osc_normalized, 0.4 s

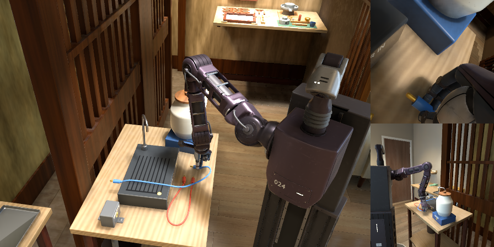R -22 -425 36, 23 11 -97, -88 -40 -26, 9, tips 14 29 104, 19 51 105, 5 49 105, -9 36 47, -18 35 43. Base. Camera 847 176 980, -65 -51 -57, -63 78 2

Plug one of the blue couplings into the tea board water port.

[0.103, -0.164, -0.004, 0.015, 0.005, 0.081, 1.00, 0.000, 0.000, 0.000, 0.001, -0.006, -0.001, 0.000, 0.000, 0.000, 0.000, 0.000, 0.000, 0.000, 0.000, 0.000, 0.000, 0.000, 0.000]
